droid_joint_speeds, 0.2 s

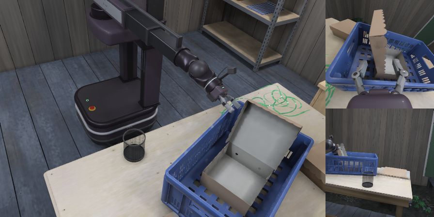R joints -93 174 174 25 -20 132, -38 1008 214, -20 93 -31, 89 30 34, 56. Torso joints 524. Camera 576 1440 821, -43 -61 -67, -85 51 8

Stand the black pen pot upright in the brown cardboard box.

[0.02, -0.026, -0.026, 0.03, -0.01, -0.03, 0.20, 0.000]
